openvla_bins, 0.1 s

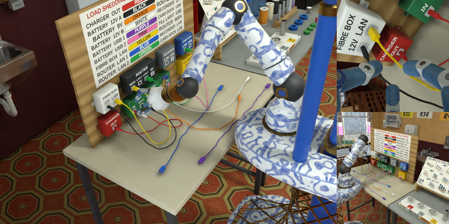R -105 -26 1342, -67 22 71, 52 82 24, 29, tips 0 -23 147, 19 11 147, -20 11 146. Base. Camera 975, -8 -80 -60

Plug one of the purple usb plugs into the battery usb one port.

141 137 124 122 124 110 51 128 128 128 128 128 128 128 128 128 128 128 128
